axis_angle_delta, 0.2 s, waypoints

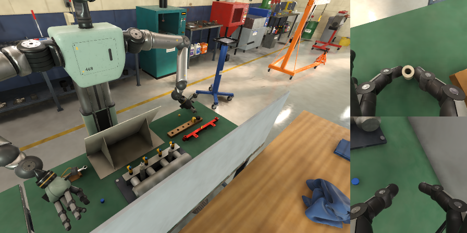R 578 -313 142, 64 39 -66, 77 -37 52, 30, tips 0 -25 144, 23 102 129, 0 23 146, -23 101 131. L 294 595 29, 23 66 -71, 92 -39 -7, 11, tips 0 14 144, 23 -83 143, 0 -14 146, -23 -87 141. Base. Camera 1022 -284 833, -58 54 -61, 65 76 5

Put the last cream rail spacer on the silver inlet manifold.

right position: 0.0 0.0 0.0; gripper: 3.1; thumb: 0.0 -0.1 0.0; index: 0.0 0.0 0.0; middle: 0.0 0.0 0.0; ring: 0.0 0.3 -0.3
left position: 0.4 -0.5 2.4; rotation: -0.86 -0.33 -0.38 0.6; gripper: 0.0; thumb: 0.0 -1.4 -0.6; index: 0.0 0.4 0.2; middle: 0.0 2.3 -1.2; ring: 0.0 0.0 -0.1
base: 0.0 0.0 0.0
